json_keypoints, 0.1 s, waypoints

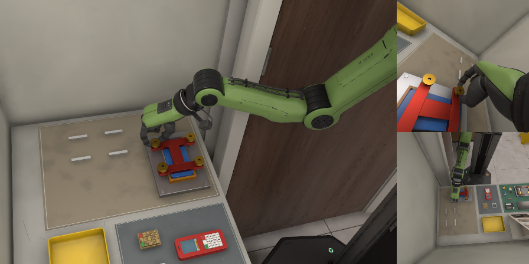R 619 -221 879, 4 -8 -100, 100 -7 4, 5, tips 10 33 123, 26 62 125, 6 44 67, -10 41 59. Base. Camera 670 477 1706, -15 -65 -74, -99 10 11
{"arm": {"points": [614.6, -211.3, 998.1, 606.8, -220.0, 878.0, 631.3, -221.6, 879.0], "thumb": [10.0, 33.4, 122.7], "index": [25.5, 62.4, 125.3], "middle": [6.3, 43.5, 66.9], "ring": [-10.0, 41.3, 58.9]}, "base": [0.0, 0.0, 0.000]}

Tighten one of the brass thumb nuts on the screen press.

{"arm": {"points": [607.7, -231.4, 997.4, 607.9, -215.2, 878.1, 626.7, -221.9, 878.9], "thumb": [21.8, 56.4, 114.1], "index": [20.7, 35.1, 112.5], "middle": [6.3, 43.5, 64.0], "ring": [-10.0, 41.9, 57.3]}, "base": [-0.1, 0.0, 0.000]}
